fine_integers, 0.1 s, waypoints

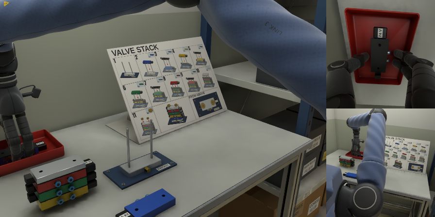R 932 34 31, 0 0 -100, -99 17 0, 65, tips 0 -43 176, 15 44 178, -15 45 178. Base. Camera 152 331 427, 61 -71 -36, -76 -65 0
93203,3434,3142,-20224,24019,-62,6516,0,-4318,17636,1517,4445,17790,-1517,4451,17788,0,0,0

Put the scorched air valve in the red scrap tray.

92526,3351,5620,-20194,24009,8,6836,0,-4484,17635,1517,4445,17890,-1517,4451,17888,19,13,-4
